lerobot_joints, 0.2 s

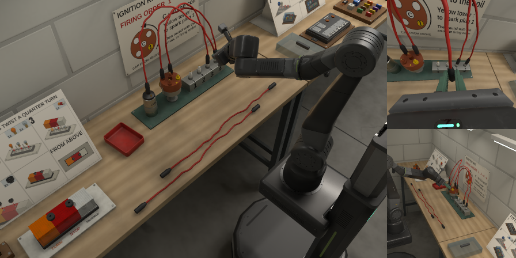R joints -14 3 109 -47 29 44, 532 -12 232, 74 -18 -65, -4 -97 23, 15. Torso joints 385. Base. Camera -220 813 1118, 47 -43 -77, -70 -72 -3
{"j1.pos": -13.8, "j2.pos": 3.3, "j3.pos": 109.5, "j4.pos": -46.8, "j5.pos": 29.2, "j6.pos": 44.0, "grip.pos": 14, "t1.pos": 385.3, "forward.pos": 0.0, "left.pos": 0.0, "turn_left.pos": 0.0}

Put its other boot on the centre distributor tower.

{"j1.pos": -17.1, "j2.pos": 6.6, "j3.pos": 110.2, "j4.pos": -65.8, "j5.pos": 25.4, "j6.pos": 70.7, "grip.pos": 0, "t1.pos": 385.2, "forward.pos": 0.0, "left.pos": 0.0, "turn_left.pos": 0.0}
